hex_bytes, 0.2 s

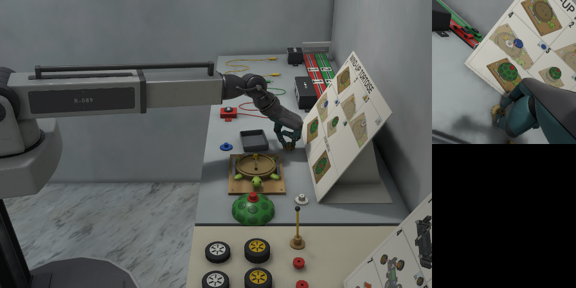R 194 720 1192, 0 100 0, 100 0 -6, 0, tips 15 35 122, 16 62 122, 7 33 76, -8 29 68, -17 31 61. Base. Camera 744, -2 51 86, 100 5 0

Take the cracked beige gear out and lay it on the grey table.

8037FF81E800800800FFF7F57C28197F582F80A800800800800800800800800800800800800
